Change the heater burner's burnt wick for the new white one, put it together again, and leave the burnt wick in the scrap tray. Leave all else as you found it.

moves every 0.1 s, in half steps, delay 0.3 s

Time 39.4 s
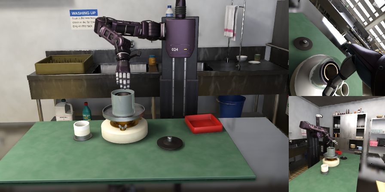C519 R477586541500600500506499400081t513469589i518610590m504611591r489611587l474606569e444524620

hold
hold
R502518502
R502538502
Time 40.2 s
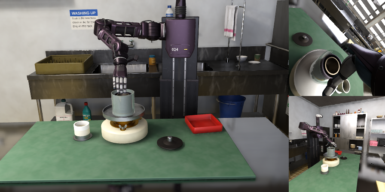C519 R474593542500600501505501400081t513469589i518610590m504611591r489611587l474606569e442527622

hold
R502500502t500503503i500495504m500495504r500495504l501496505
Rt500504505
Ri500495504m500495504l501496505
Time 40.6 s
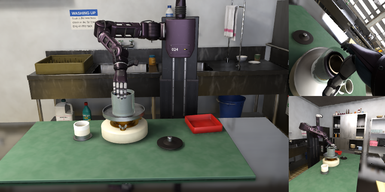C519 R474598542500600501505501400081t513469589i518610590m504611591r489611587l474606569e443529620

Rt500503503i500496504m500495504r500496504l501495505
Ri500496504m500495504r500496504l501495505
Rt500502502i500495504m500495504r500495504l501496504
Rt500503502i500494504m500495504r500494504l501496504
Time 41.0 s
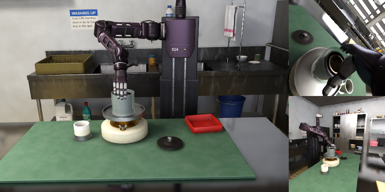C519 R474598542500600501505501400081t513472593i518605594m504606595r489606591l475601574e443529620

Rt500504502i500498501m500495503r500494504l500495504
Rt500504502m500494503r500494503l500495504
Rt500502501i500495503m500498501r500493504l500495503
R502500502500500500500t499505502i500491504m500497500
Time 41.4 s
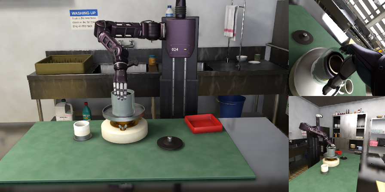C519 R474598542500600500505501400081t513475595i518601598m504600600r489600596l476596580e443529620

Rt499505502i500490504r500499500
Rt499508504i500489505m500494502r500498501l500498502
Rm500494502r500497501
Rt499506503i499490505m500493503
Rt499508503i499488505
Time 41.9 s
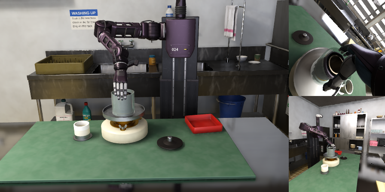C519 R474597542500600500505500400081t514480597i518598599m504598600r489595600l476590584e443529620

R503492504t499509503m500493502r501497501
R501476504
R502452502t499510504i500487505m500492502r501496501
R504424501
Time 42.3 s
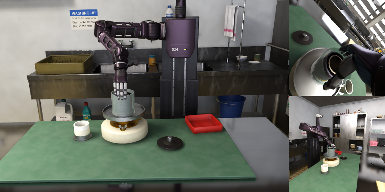C519 R474597542500600500505500400081t513481598i518599599m504598601r489595600l476588585e443529620

R504410501t498512504i499486505
R502406502t498515504e499462516
R496408503
R485414507500502500500
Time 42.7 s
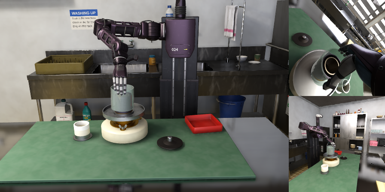C519 R474589542500600500505500400081t514480599i518597600m504597602r489594600l476588586e442526623

R458436516500506500500
R430474528500508500500t497513504i499486505m500491501
R409506536500510500500
R405524537500510500500
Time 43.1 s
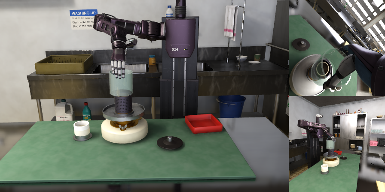C519 R472570543500600500505500400081t514482599i518597600m504597602r489594600l476588586e442520626

R407534536500510502500
R409534536500512502500
R409534534500512502500
R405534537500512500500
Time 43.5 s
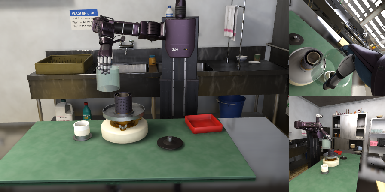C519 R455570549501600500498500400081t513481599i518597600m504597602r489594600l476588586e438525637

R405534537500510502500
R407532536500510502500t497512504r501496502
R407532534500512502500
R407534534500512500500
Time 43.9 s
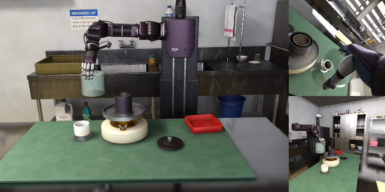C519 R435578556500600500490500400081t513481599i518597600m504597602r489594600l476588586e436531646

R420542530500510500500r501494502
R445558521500506502500
R472572512
R491582506
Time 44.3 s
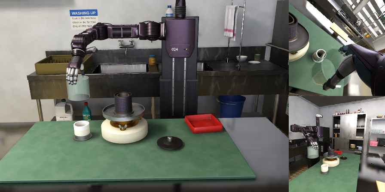C519 R415585563501600501483501402081t513481599i518597600m504596602r489594600l476588586e435534650

R500586502
R504586499
R504580501
R504564501
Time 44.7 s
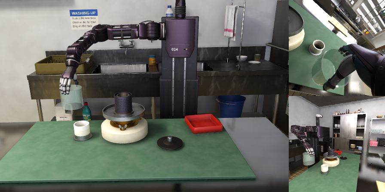C519 R407600567500600501480501402081t513480599i518596600m504596602r489594600l476588586e435536648

R502540502498502500500
R504516501t497512504i499487504r501494502
hold
hold
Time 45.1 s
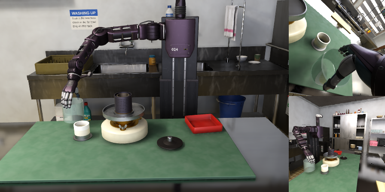C519 R407617566500600501480501402081t513480599i518596600m504596602r489594600l476588586e436540641

hold
R502496502
hold
R502502502
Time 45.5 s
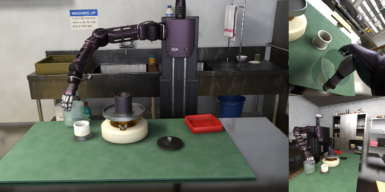C519 R407619566500600500479500402081t513480599i518596600m504596602r489593601l476588586e436541640

R504514501
R504522501
R504522501498500500500
R502514502t499506503i500494502m500496501r500497501
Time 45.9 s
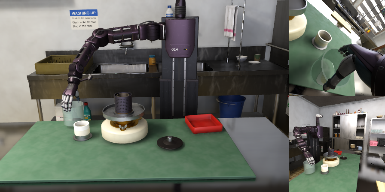C519 R407620567500600500479500402081t513480599i518595600m504596602r489593601l476588586e436542640

Rt500501500i500500501m500501500r500500501
R504498501500500500500t500498499i500502499m500502499r500502499l500502498
Rt504496497i500503497m500504497r500504497l500503498
Rt499493494i500510492m500510492r500516488l499514488
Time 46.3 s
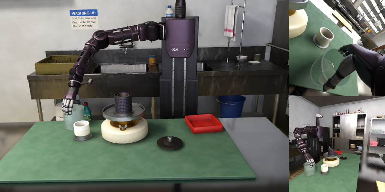C519 R407625567500600499479499402081t513479598i518596600m504596602r489594601l476588586e437544638

Rt497490488i500513488m500511490r501514489l497517484
Rt497493491i500510491m500510492r501509493
Rt499497496i500504496r500504496
Rt501499500i500501500
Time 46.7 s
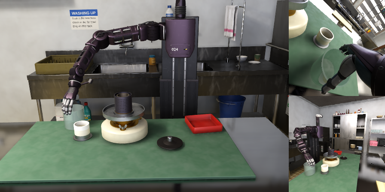C519 R407625567500600499479499402081t514473594i518604595m504604597r489604594l476596580e437544638

Ri500500501
R502496500r500501499
hold
hold
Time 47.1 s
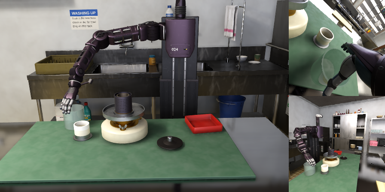C519 R407625567500600499479499402081t512469589i518611589m504611591r489610588l474604571e437544638

R504498501
hold
R504494501
R506476499
R510454498t500503503i500494505m500494505r500494505l502495506
R527434493500498500500t500510509i500488510m500488510r500488509l502489511
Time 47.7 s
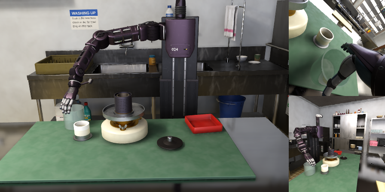C519 R407625566500600499479499402081t512468589i518610589m504611591r489611588l474605571e437544638

R546428487500494500500t500512509i500488509m500488509r500488509l502489510
R569434478500492500500i500493505m500489507r500490507l501495504
R584446471500492500500t500506503i500494503r500496503l500498502
R595454465502490500500i500496502r500497502
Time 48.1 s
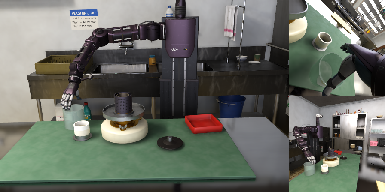C519 R409617566500600499480499402081t512471592i518606594m504606595r489606592l475600576e436540642

R597458465502490500500t500501501i500497501m499500500
R597462467500488500500t500501500i500494503m500497501
R597462467500488500500t500498499i500500501m500500501
R596462467500490500500t500502501e508482466
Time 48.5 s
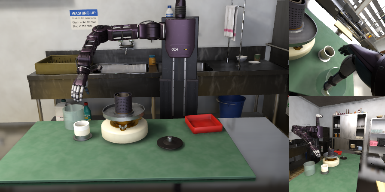C519 R425605560500600500486500401081t512482599i518596600m504595602r489597598l476594581e436537645

R597462465500490500500t500511504i500496501m500498501e508478460
R599462464500488500500t500502501i500500499m500500499
R597462467502488500500i500501499
R596460467502490500500m500502499
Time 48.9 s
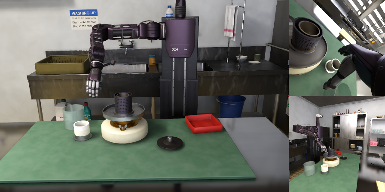C519 R444597553500600500494500400081t512482599i518595602m503595603r490596599l476593582e436534640

R590466468500490500500m500501500
R569488476
R544508487500496498500
R522512496e507496484
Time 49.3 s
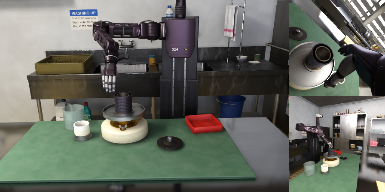C519 R464589546499600501501501400081t512485600i518594601m503595602r490596599l476593582e439530629

R508506500500498500500
hold
R502498502
hold
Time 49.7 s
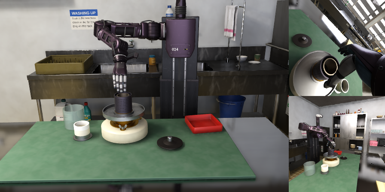C519 R474589542500600501505501400081t512484600i518595601m503595602r490596599l476593582e442529623

R502508500
R502528500
R502542502
R500546502
R502536502
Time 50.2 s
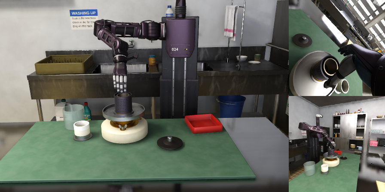C519 R474590542500600500506500400081t512484600i518595601m503595602r490596599l476593582e442528622

hold
hold
hold
Rt500505503i500496503m500495503r500495503l501492505
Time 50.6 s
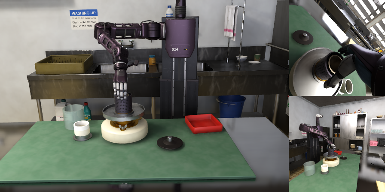C519 R474598542500600501505501400081t512484600i518595601m503595602r490596599l476593582e442532621

hold
Rt500505503i500494503m500495503r500495503
Rt500506502i500494502m500495501r500495501l500498501
Rt500505502i500495502m500494500r500494500
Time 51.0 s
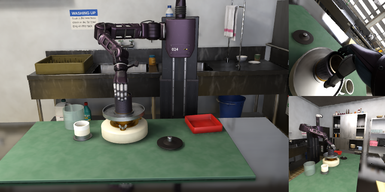C519 R474599542500600500505500400081t512485601i518593602m503593604r490594600l476590585e442532621

Ri500501500r500495500
Rm500495500r500495500l500504497
Rt500505501i500495501m500499500r500495500
Rt500513503i500489503m500497501l500504498
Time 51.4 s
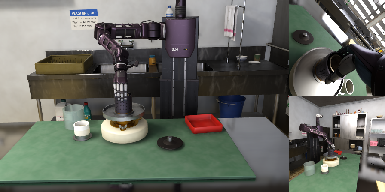C519 R474599542500600500505500400081t512491604i518588605m504586605r490586602l477586587e442532621

R502500502t501523503i499487503m500494501
Rt501527503i499488503m500494501
Ri499489502l500498501
Rt501525503m500495500r500496501l500497502
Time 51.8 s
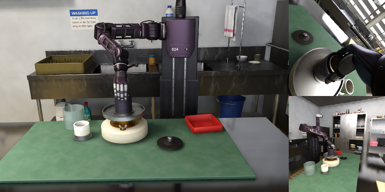C519 R474598542500600500506500400081t512492604i518586605m503585605r490581602l477590584e442532621

Rr500495501l500498501
Rl499500500
R500500502r500497500l500499501
R500484502l500498501
R502466502
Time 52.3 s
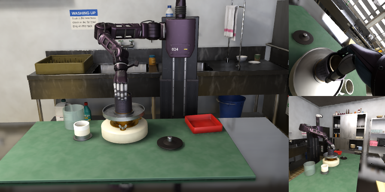C519 R474598542500600500506500400079t513494605i518586605m503584606r489581602l476588585e442532621

R502440500t498523502i500491502m500494500r501495500l500499500
R502420502m500492500r501494501l500503498
R502410502t500512499i500495500m500496500r500498500l500504498e498466513
R501412504t501506499i500497499m500498500r500499500l500504498e497466517
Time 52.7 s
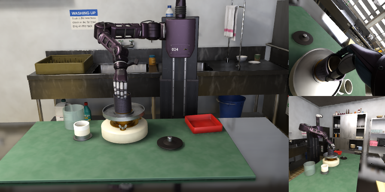C519 R474595542500600500506500400072t514498606i517581607m503584605r489581602l477585587e442531622

R488422512500502500500t501482498i500511497m500496500r500496500l500499501e494476524
R477438519500504500500t500490498i501513497m500495500l500496502
R483466516t500504498i501513497m500495500r500496500
Rt500495499i500507498m500495500r500496500l500498501
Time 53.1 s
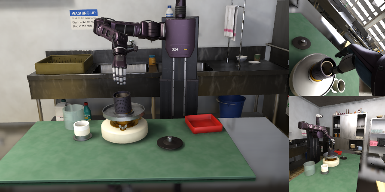C519 R474578542500600500505500400041t513520607i517569608m503577605r490576602l477589585e442525624

Rt500501499i500505498m500495500r500496500l500501500
Rt500503499i500504498m500495499r500495500
Rt500501500i500508498m500495500r500495500
R502498502t500503500m500495500r500495500l500497501
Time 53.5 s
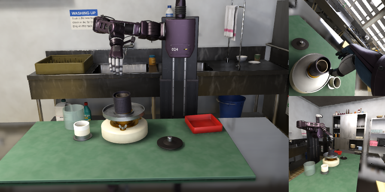C519 R471570545500600500504500400048t513514605i518579607m503572606r490572602l477585587e440523629

Rt500503500m500495500r500495500l500497502
R502498502t500503500m500495500r500495500
Rt500503500m500495500r500494500l500502499
Rt500503500m500495500r500494500l501500500
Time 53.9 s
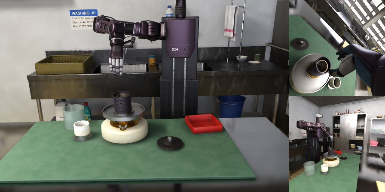C519 R471570545500600500504500400050t513513605i517584606m503566605r490566603l477585587e440523628

Rm500495500r500494500l500498501
Rt500503500m500495500r500494500l500501500
Rt500503500m500495500r500494500l500497501
Rt500503500m500495500r500494500l500497502
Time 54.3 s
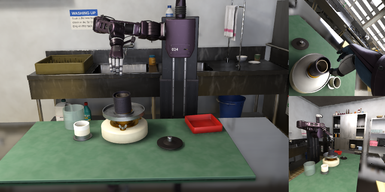C519 R471570545500600500504500400044t513517605i517587605m504559605r490559603l477584588e440523628

Rt499503500m500495500r500494500l500495502
Rt499503500m500495500r500494500l500495502
Rt500504500m500495500r500494499
Rt500504500m500495500r500494499l500492501
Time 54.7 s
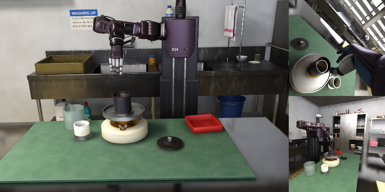C519 R471570545500600500504500400038t513520605i517587605m504553605r490552603l477580590e440523628

Rt500504500m500495500
Rt500503500m500495500
Rt500504500m500496500l500496500
Rt500504500l500495500
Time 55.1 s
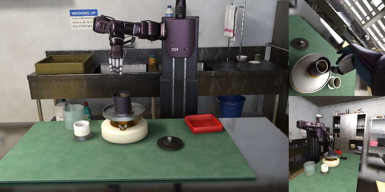C519 R471570545500600500504500400031t513524605i517587605m504547605r490544602l477574592e440523628

Rt500504500l500495500
Rt500505500l500496500
Rt500505500l500495500
Rt500505500l500495500
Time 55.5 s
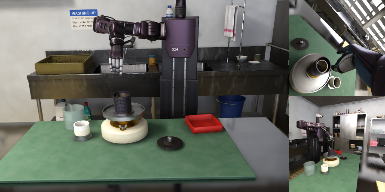C519 R471570545500600500504500400024t513528605i517587605m504542606r490542602l477567592e440523628

Rt500504499m500499499r499504501l500498500
Rt501510496i500494501m500497498r500516500l500499500
Rt500502500i500497501m500499500r499506501l500495500
Ri500496500r500495500
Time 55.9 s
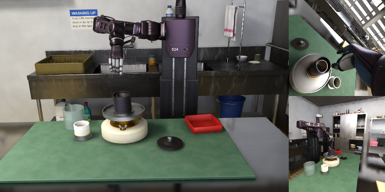C519 R471570545500600500504500400018t513534605i517587605m504542605r490542602l477561592e440523628

Ri500498499r500495500l501495500
R502500500t499500500r501493499l501494500
R506510497i500497500r501496499l500495500
R508524490i500495500l500495500
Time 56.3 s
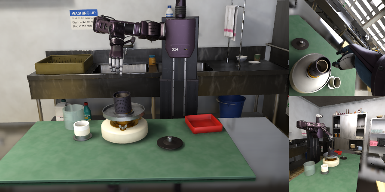C519 R471570545500600500504500400013t513537604i517583606m503542605r489550603l476557592e440523628

R513552483500498500500l500495500
R516576479t499493500i500484500m500509500r499508501l500502500
R515576483500498500500t499474500i500492500m500526500r500523501l500519500
R510558490t499463500i500507500m500535500r499536500l499528499
